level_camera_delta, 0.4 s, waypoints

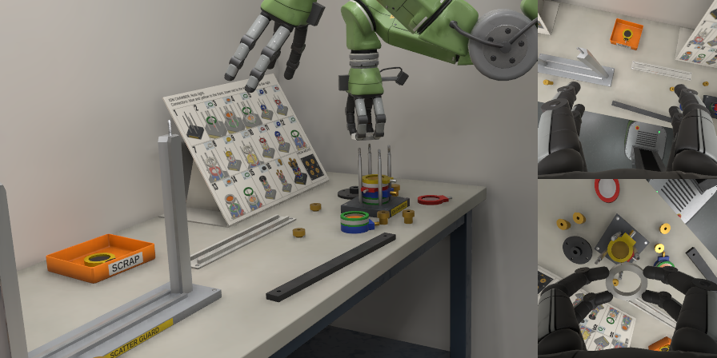R 183 319 1632, -1 100 0, 11 0 -99, 41, tips 18 -30 132, 18 27 130, -18 27 130, -18 -28 131. L -17 130 1247, -43 88 19, 40 0 92, 126, tips 18 74 147, 18 -74 147, -18 -74 147, -18 74 147. Base. Camera 478, -1 23 97, 100 5 0

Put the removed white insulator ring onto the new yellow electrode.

R520517517501490499485t500502500i500495498m500495499r500507498 L500500500500500500500t500500500r500500500 B499500499
